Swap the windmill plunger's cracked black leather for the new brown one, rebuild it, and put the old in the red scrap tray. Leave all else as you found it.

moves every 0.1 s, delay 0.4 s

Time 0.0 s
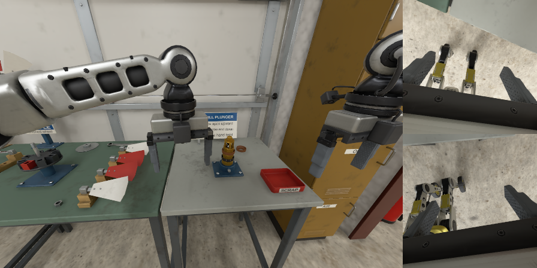C524 R575548307500600500598500521110e621508254 L489552316500600500598500522110e427513284 E487524

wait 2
R501501500500501501500
R502501500500502502500
R503502500500503503500
R503503500500503503500e504508497
R504504501500504504500
R503505501500505506500e505514497
R503506501499506507500
R501507501499505507500
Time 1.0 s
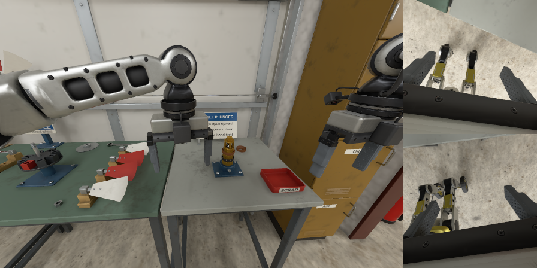C524 R576549307496600500598504517110e622511254 L489552316500600500598500522110e427513284 E487524

R499508502498505508500
R497510504498504509500e504524505
R494510505498504509500e503526508
R490509506498503508500e502527512
R486509506497501507500e499525516
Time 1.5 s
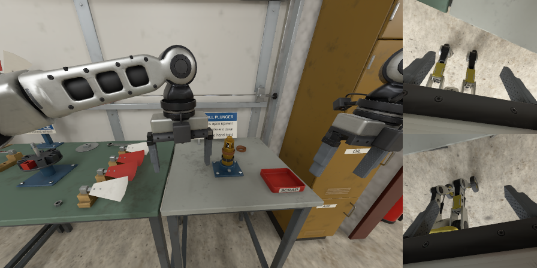C524 R576552308482598499598518507110e626521253 L489552316500600500598500521110e427513284 E487524

R483509507497500507500e497523519
R479507508497499506500e494521522 Le501500500
R476504509498497505500e492519527
R472502510498496503500e489514531
R471501509498495501500e487508531 Le499499499
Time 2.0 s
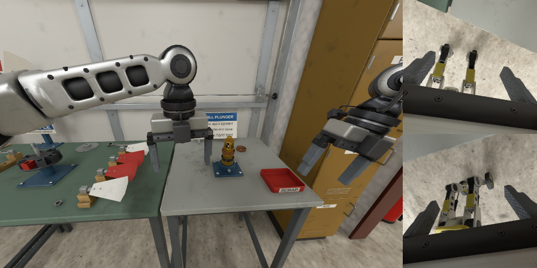C524 R570557312468595495595532503110e626534260 L489552316500600500598500522110e427513284 E487524

R472499507499495500500e486502529
R472496506500495498500e485499529
R473495506500495496500e483494529
R474494506501495495500e482489528
R476493505502495494500e482485524 Le500501500
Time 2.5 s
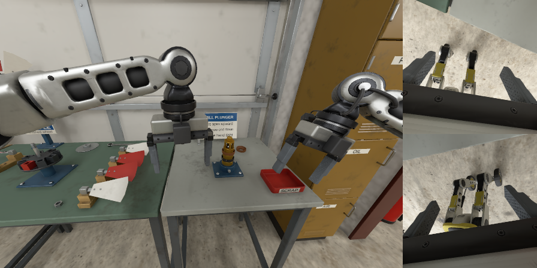C524 R555558316466593490593535510110e620541275 L489552316500600500598500522110e427512284 E487524

R479492504503496492500e482481521
R482491503503497491500e482480519
R485491503503498492500e483478515
R487492503504498492500e485479512
R490492502504499492500e485480510
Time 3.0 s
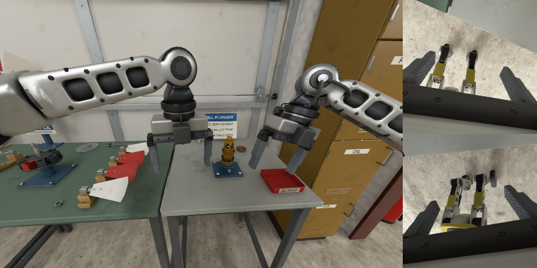C524 R543554319479597490596523518110e610534289 L489551316500600500598500522110e427512284 E487524

R492492502504500492500e487480507
R494493502504500493500e489483505
R495494502504500495500e490486504
R497496502503500496500e493489502
R498497501502500497500e495491501
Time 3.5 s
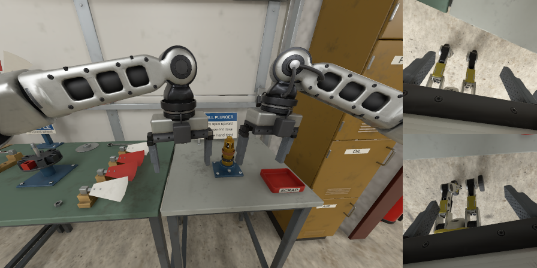C524 R537550320493600495597508521110e602523295 L489552316500600500598500522110e427512284 E487524

R499498500501500498500
hold
R500500500
hold
hold
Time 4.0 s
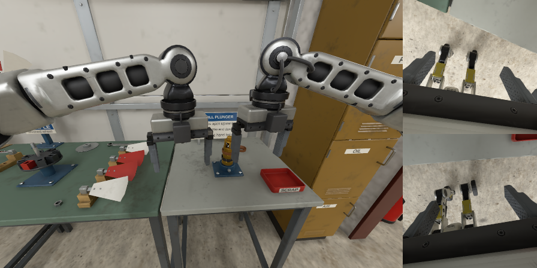C524 R536548321500600500598500521110e599518297 L490552316500600500598500521110e427512284 E487524

B500500498
B500500491
B500500480
R501500500 L501500500 B500500467
B500500456
B500500447
R501500500 L501500500 B500500439
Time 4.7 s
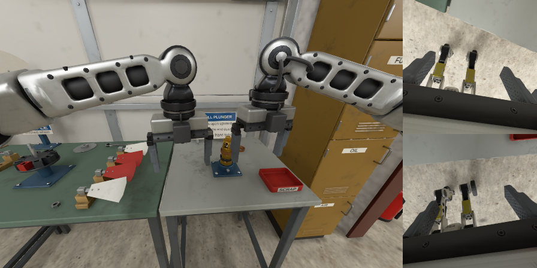C524 R536548321500600500598500521110e598518298 L489552316500600500598500522110e426512283 E487524

B501500432
B501500426
B500500422
B500500420
B500500419
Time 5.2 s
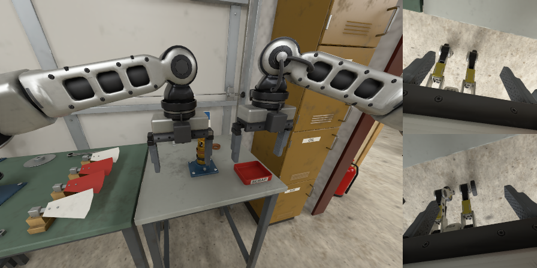C524 R536548321500600500598500521110e599518296 L490552316500600500598500521110e427512284 E487524

B500500421
R500500500 B500500424
B501500429
B501500435
B500500443
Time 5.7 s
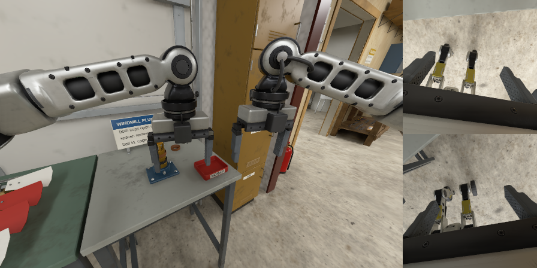C524 R536548321500600500598500521110e597518299 L490552316500600500598500522110e425512282 E487524

B500500453
B500500463
R499500500 L499500500 B500500474
B500500485
R498500500 L499500500 B502500498
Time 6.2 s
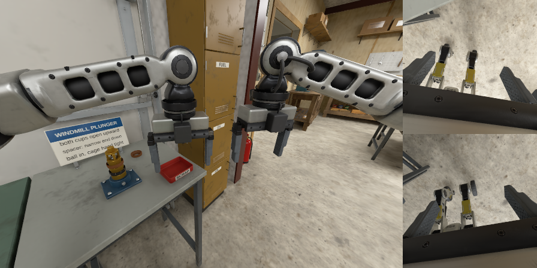C524 R536548321500600500598500522110e599518296 L490552317500600500598500522110e427512284 E487524

L499500500 B510500513
B521501529
L498501502 B532501544
B540502556
R499500501 B547503566
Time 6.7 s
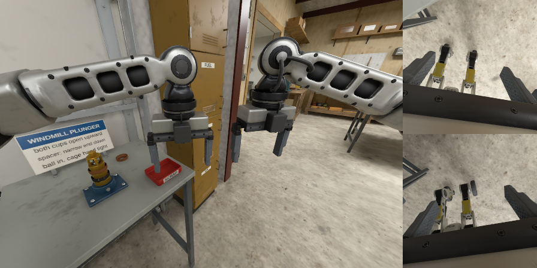C524 R536548321500600500598500522110e599518297 L489552317500600500598500521110e427512285 E487524

L499500500 B551503571
R498500501 B552503572
B550503570
B545503564
B538502553
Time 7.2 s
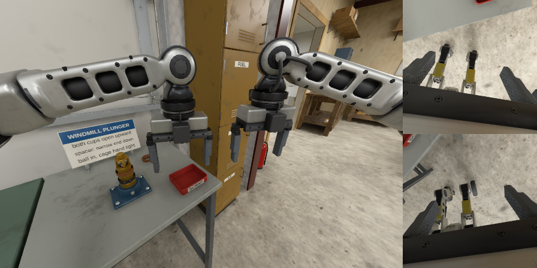C524 R535548321500600500598500522110e601518291 L489552316500600500598500522110e429512283 E487524

B529501540
B518501525
R502500498 B507501510
L502499498
hold
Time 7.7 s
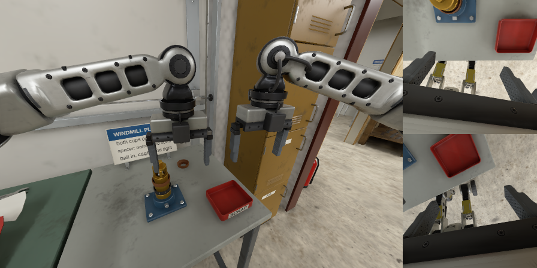C524 R535548321500600500598500521110e600518294 L489552316500600500598500522110e427512284 E487524

hold
R500500501
hold
L500500500
hold
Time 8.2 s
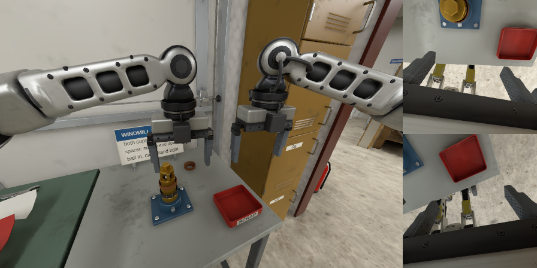C524 R536548321500600500598500522110e599518297 L490552316500600500598500521110e427512284 E487524

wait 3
E506510
E521531
E536555
E543564
E534552
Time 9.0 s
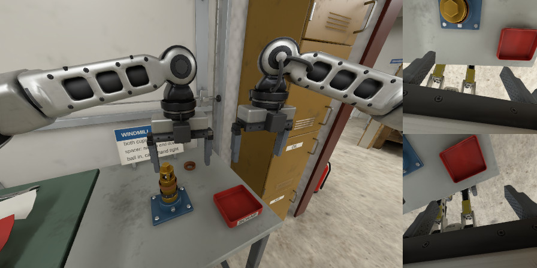C525 R536548321500600500598500521110e599518296 L490552316500600500598500521110e427512285 E488525

hold
hold
hold
hold
hold
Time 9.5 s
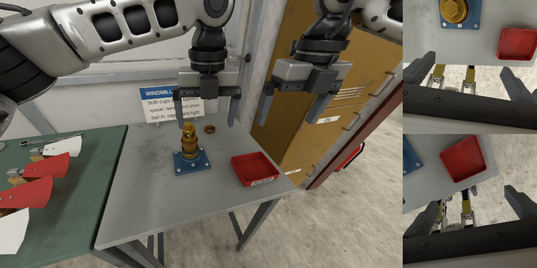C539 R552542315500600500600500504110e610512280 L505546319500600500600500504110e438506298 E497540

hold
L493501510500504500488
L485502521500509500469
L477504532500513500500
L474505535500514500491
L477504531500512500500
L484503522500509500500
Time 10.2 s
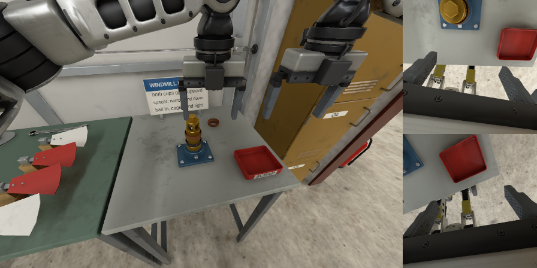C540 R553542315500600500600500503110e610512279 L503546323500600500600500497079e437507299 E498540

L491501512501505500500
L497500504
hold
L501500500500500501500
hold
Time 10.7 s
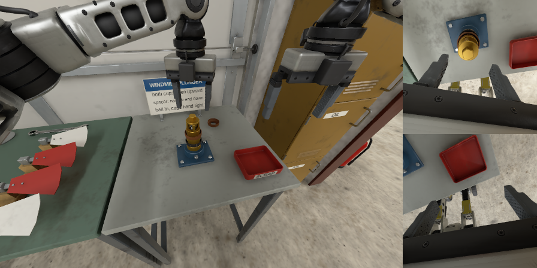C540 R553542315500600500600500503110e610512279 L494547336500600500598500479070e434510300 E498540

L500500500500500500500
L500501499500501500500
L500505499500504500500
L501510498500508500500
L501516498500511499500
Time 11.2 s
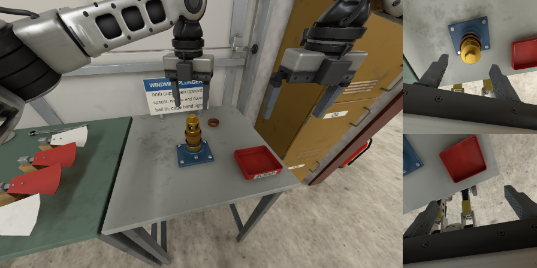C540 R553542315500600500600500503110e610512279 L494547337500600500598500478070e434510300 E498540

L501521498500514499496
L501525499500515500500e497509502
L500527500500515500497
L500526500500515500500
L500525500500514500500
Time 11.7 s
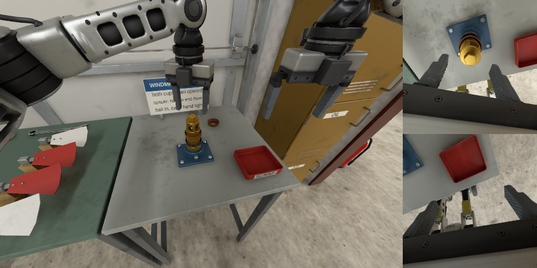C540 R553542315500600500600500503110e610512279 L494554336501600500593499463067e433514301 E498540

L500521500500511500500
L500515500500511500500
L500507500500524500500
L500503500500539500500
L500500500500547500500
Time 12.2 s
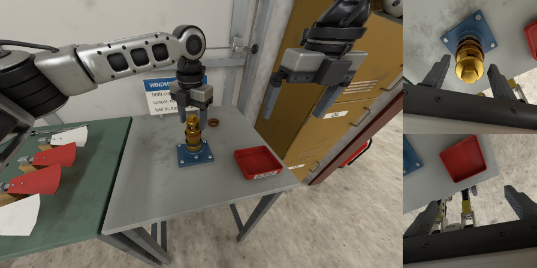C540 R553542315500600500600500503110e610512279 L494567336500600500580500441064e431520302 E498540

L500500500500549500500e500500500
L500500500500549500500
L500500500500545500500
L500500500500529500500
hold
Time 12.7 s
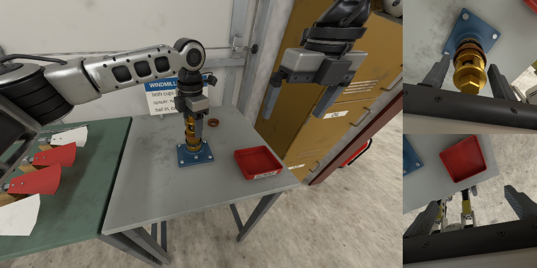C540 R553542315500600500600500503110e610512279 L494569336500600500526500403064e431523302 E498540

hold
L500500500500500500470
hold
hold
hold
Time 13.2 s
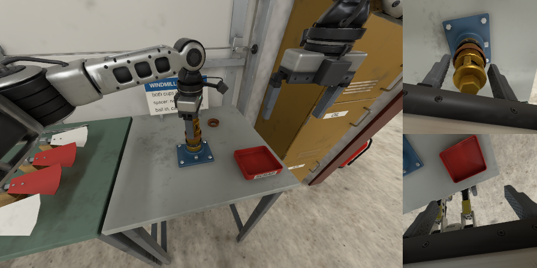C540 R553542315500600500600500503110e610512279 L494569336500600500483500401064e431523302 E498540

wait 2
L500500499500493500500
L500500499500484500500
L500500499500469500500e499495499
L500500499500456500500
L500500499500449500500
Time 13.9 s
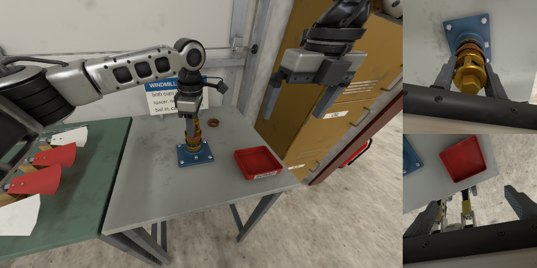C540 R553542315500600500600500503110e610512279 L494569336500600500486500401043e431523302 E498540

L500500499500447500500
L500500499500447500500
L500500499500448500500e501494500
L500500499500448500500
L500500499500448500500
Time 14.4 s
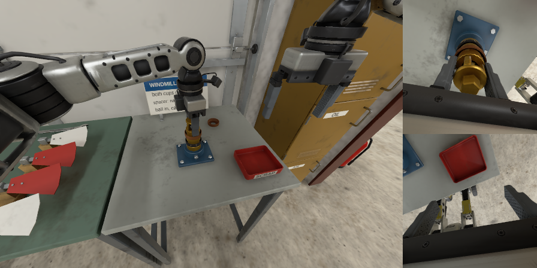C540 R553541315500600500600500503110e610511279 L494569336500600500550500413043e431522302 E498540

L500500499499448500500
L500500499499448500500
L500500499499448500500e500495499
L500500499499448500500
L500500499499448500500
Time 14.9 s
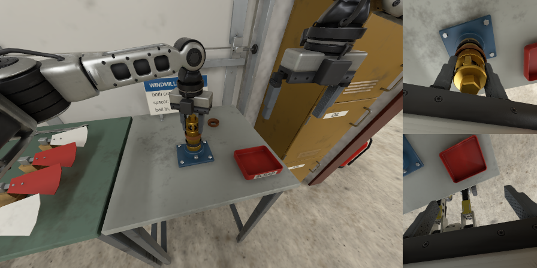C540 R553542315500600500600500503110e610512279 L494569336500600500600500499043e431521302 E498540

L500500499500448500500
L500500499500448500500
L500500499500448500500e500494499
L500500499500448499500
L500500499500451499500
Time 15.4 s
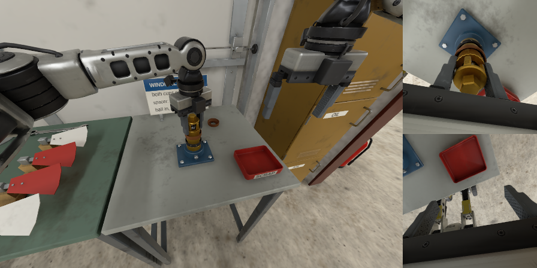C540 R553542315500600500600500503110e610512279 L494569336500600500559500581043e431519301 E498540

L500500499500469500500
L500500499500488500500
hold
hold
L500500499500507500516
